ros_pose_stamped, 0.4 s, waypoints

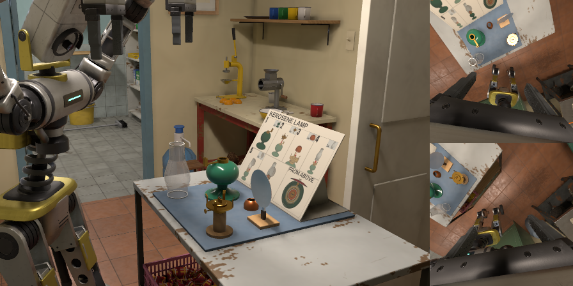R 316 -251 545, 0 0 -100, 0 -100 0, 110. L 403 85 556, 0 0 -100, -8 -100 0, 104. Base. Camera 672 -1155 618, -14 95 -27, 99 14 1
right_pose: {position: {x: 0.3156, y: -0.2515, z: 0.5453}, orientation: {x: -1.000, y: 0.001, z: -0.001, w: 0.000}}
right_gripper: {position: 0.1100}
left_pose: {position: {x: 0.4027, y: 0.0854, z: 0.5557}, orientation: {x: -0.999, y: 0.040, z: 0.000, w: 0.001}}
left_gripper: {position: 0.1040}
base: {forward: 0.0000, left: 0.0000, turn_left: 0.000}

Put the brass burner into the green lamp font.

right_pose: {position: {x: 0.3162, y: -0.2513, z: 0.5454}, orientation: {x: -1.000, y: 0.001, z: 0.000, w: 0.000}}
left_pose: {position: {x: 0.4338, y: 0.0680, z: 0.4554}, orientation: {x: -0.957, y: 0.291, z: 0.000, w: 0.002}}
